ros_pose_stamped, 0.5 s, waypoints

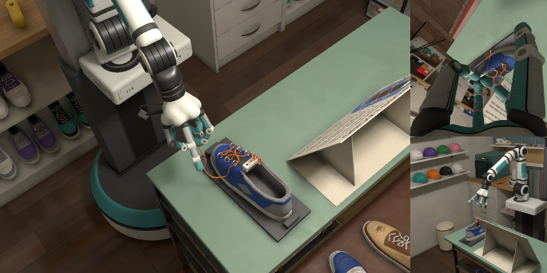R 547 -83 193, 44 -6 -89, 18 98 3, 3, tips 0 -9 133, 94 -31 143, 7 8 134, -6 7 134, -102 -33 139. Base. Camera 1087 -420 1114, -48 33 -81, 66 75 -8
pose: {position: {x: 0.5475, y: -0.0832, z: 0.1930}, orientation: {x: 0.093, y: 0.969, z: -0.007, w: 0.230}}
gripper: {position: 0.0030}
thumb: {thumb_x: 0.0000, thumb_y: -0.0085, thumb_z: 0.1332}
index: {index_x: 0.0938, index_y: -0.0305, index_z: 0.1433}
middle: {middle_x: 0.0067, middle_y: 0.0079, middle_z: 0.1337}
ring: {ring_x: -0.0064, ring_y: 0.0072, ring_z: 0.1338}
little: {little_x: -0.1019, little_y: -0.0330, little_z: 0.1386}
base: {forward: 0.0000, left: 0.0000, turn_left: 0.000}

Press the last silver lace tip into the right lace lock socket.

pose: {position: {x: 0.5853, y: -0.0692, z: 0.1998}, orientation: {x: 0.144, y: 0.926, z: 0.007, w: 0.348}}
gripper: {position: 0.0000}
thumb: {thumb_x: 0.0000, thumb_y: -0.0053, thumb_z: 0.1308}
index: {index_x: 0.0937, index_y: -0.0306, index_z: 0.1434}
middle: {middle_x: 0.0038, middle_y: 0.0051, middle_z: 0.1315}
ring: {ring_x: -0.0034, ring_y: 0.0045, ring_z: 0.1314}
little: {little_x: -0.1020, little_y: -0.0331, little_z: 0.1385}
base: {forward: 0.0001, left: 0.0000, turn_left: 0.000}
